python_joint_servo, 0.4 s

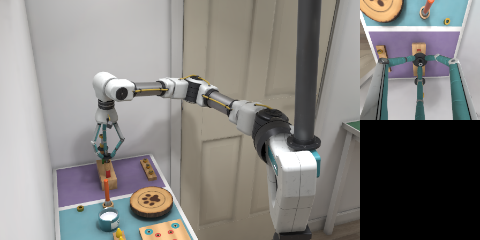R joints 101 55 -82 98 90 -99 53, 646 -340 953, 7 -3 -100, 98 -17 8, 31, tips 0 -22 199, 19 11 199, -18 10 199. Torso joints 260. Base. Camera 348 857 1664, 1 -91 -42, -100 -2 2
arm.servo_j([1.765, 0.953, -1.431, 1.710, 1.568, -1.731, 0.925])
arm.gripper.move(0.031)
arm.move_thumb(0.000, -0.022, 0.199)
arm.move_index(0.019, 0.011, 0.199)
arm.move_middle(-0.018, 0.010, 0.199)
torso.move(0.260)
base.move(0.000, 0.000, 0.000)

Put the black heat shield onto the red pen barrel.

arm.servo_j([1.746, 0.964, -1.438, 1.739, 1.543, -1.709, 0.939])
arm.gripper.move(0.016)
arm.move_thumb(0.000, -0.006, 0.194)
arm.move_index(-0.001, -0.001, 0.192)
arm.move_middle(0.002, -0.001, 0.192)
